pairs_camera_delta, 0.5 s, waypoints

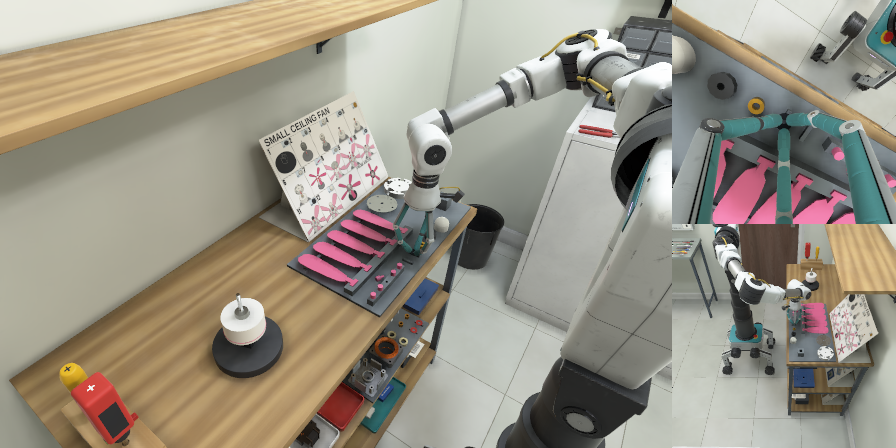R 204 64 1080, 0 79 61, -59 49 -63, 9, tips 0 -9 199, 8 5 200, -11 6 200. Base. Camera 1544, 0 -79 -61

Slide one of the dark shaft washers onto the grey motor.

position x=+0 y=-11 z=-9 grip=-9 thumb thumb_x=+0 thumb_y=+6 thumb_z=-2 index index_x=-8 index_y=-6 index_z=-4 middle middle_x=+9 middle_y=-5 middle_z=-4 | base forward=+0 left=+0 turn_left=+0.0
